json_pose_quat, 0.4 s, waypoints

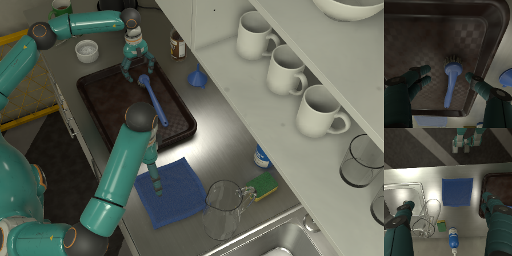R 442 -250 323, 0 0 -100, 0 100 0, 126, tips 0 -75 146, 12 74 147, -12 74 147. L 641 270 81, -1 -21 -98, 100 -3 -1, 66, tips 0 42 146, 12 -41 147, -12 -41 147. Camera 224 -848 1422, 29 49 -82, 88 -47 3
{"right": {"position": [0.442, -0.250, 0.323], "rotation": [0.000, 0.001, 1.000, 0.000], "gripper": 0.126, "thumb": [0.000, -0.075, 0.146], "index": [0.012, 0.074, 0.147], "middle": [-0.012, 0.074, 0.147]}, "left": {"position": [0.641, 0.270, 0.081], "rotation": [0.073, 0.712, 0.694, -0.080], "gripper": 0.066, "thumb": [0.000, 0.042, 0.146], "index": [0.012, -0.041, 0.147], "middle": [-0.012, -0.041, 0.147]}}

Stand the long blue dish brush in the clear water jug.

{"right": {"position": [0.441, -0.250, 0.323]}, "left": {"position": [0.650, 0.269, 0.052], "rotation": [0.074, 0.717, 0.689, -0.078], "gripper": 0.059, "thumb": [0.000, 0.038, 0.146], "index": [0.012, -0.036, 0.147], "middle": [-0.012, -0.036, 0.147]}}
